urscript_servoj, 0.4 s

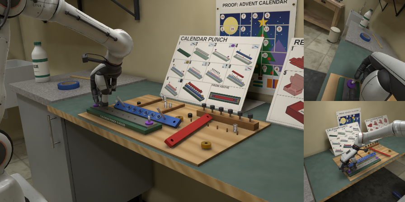R joints -10 12 105 27 69 -104, 537 242 893, -10 7 -99, 27 96 4, 17, tips 24 40 155, 24 94 157, 9 62 105, -14 57 92, -30 56 82. Torso joints 363. Base. Camera -57 -750 1229, 63 72 -28, 74 -67 -5
servoj([-0.1812, 0.2029, 1.8290, 0.4632, 1.2086, -1.8079])
rq_move(224)
set_thumb([0.024, 0.040, 0.155])
set_index([0.024, 0.094, 0.157])
set_middle([0.009, 0.062, 0.105])
set_ring([-0.014, 0.057, 0.092])
set_little([-0.030, 0.056, 0.082])
set_torso([0.363])
set_base([0.000, 0.000, 0.0000])

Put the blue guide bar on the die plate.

servoj([-0.1735, 0.1974, 1.8113, 0.4474, 1.2393, -1.8210])
rq_move(234)
set_thumb([0.024, 0.044, 0.154])
set_index([0.024, 0.090, 0.156])
set_ring([-0.014, 0.057, 0.093])
set_little([-0.030, 0.055, 0.085])
